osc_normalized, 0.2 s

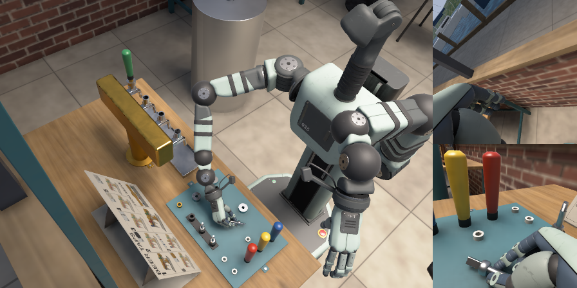R 431 5 12, -48 52 -71, 75 66 -2, 0, tips 13 31 104, 13 48 105, 5 37 60, -8 34 53. L 498 302 542, 1 0 -100, -66 -75 0, 81, tips 13 10 103, 18 -89 104, 3 -89 105, -11 -90 102. Base. Camera 862 337 1237, -39 -43 -81, -80 60 7

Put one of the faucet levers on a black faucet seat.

[0.005, -0.002, 0.034, 0.000, 0.000, 0.000, 1.00, -0.003, -0.023, 0.008, 0.000, 0.021, 0.010, 0.000, 0.001, -0.010, 0.000, 0.000, -0.009, 0.000, 0.000, 0.000, 0.000, 0.000, 0.000, -1.00, 0.000, 0.000, 0.000, 0.000, 0.000, 0.000, 0.000, 0.000, 0.000, 0.000, 0.000, 0.000, 0.000, 0.000, 0.000]
